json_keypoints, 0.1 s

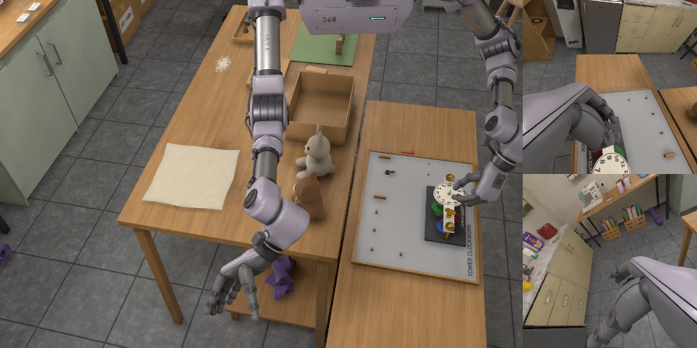R 774 -275 354, 87 -8 -49, -31 -86 -40, 96, tips 15 -12 123, 26 105 124, 5 106 125, -16 106 122, -40 102 103. L 312 303 186, -35 -55 -76, -93 8 37, 10, tips 15 -30 125, 21 -58 126, 5 -52 125, -11 -40 66, -27 -38 60. Base. Camera 1245 -127 1305, -67 -9 -74, -6 100 -6
{"right": {"points": [670.2, -265.4, 412.9, 792.3, -225.4, 377.4, 756.3, -325.2, 330.6], "thumb": [15.0, -12.1, 123.1], "index": [25.9, 105.4, 124.4], "middle": [5.0, 106.3, 125.3], "ring": [-16.1, 106.2, 121.7], "little": [-39.7, 102.0, 103.2]}, "left": {"points": [353.6, 368.2, 277.2, 297.8, 303.8, 191.4, 325.3, 301.4, 180.4], "thumb": [15.3, -30.3, 124.7], "index": [21.4, -58.0, 125.9], "middle": [5.0, -52.1, 125.4], "ring": [-11.3, -40.1, 66.1], "little": [-27.1, -37.8, 59.7]}, "base": [0.0, 0.0, 0.000]}

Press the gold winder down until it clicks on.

{"right": {"points": [670.2, -265.6, 412.9, 792.3, -225.6, 377.4, 756.3, -325.5, 330.7], "thumb": [15.0, -12.0, 123.1]}, "left": {"points": [347.0, 350.5, 286.8, 302.0, 303.5, 185.5, 321.2, 299.2, 181.0], "thumb": [15.3, -36.3, 124.7], "index": [20.4, -51.0, 125.9], "middle": [5.0, -50.8, 124.7], "ring": [-11.5, -40.0, 66.2], "little": [-27.1, -37.7, 59.8]}, "base": [-0.1, 0.0, 0.000]}
